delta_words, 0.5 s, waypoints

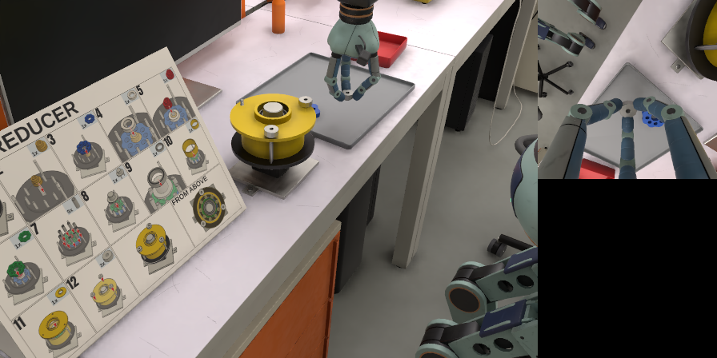R 154 556 992, 0 100 0, -90 0 43, 19, tips 0 -17 146, 15 9 147, -15 9 146. Base. Camera 657, 0 61 79, 100 0 0

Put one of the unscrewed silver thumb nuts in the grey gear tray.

R left 1 down 9 ccw 27 close 15t501509496i485490491m509496496
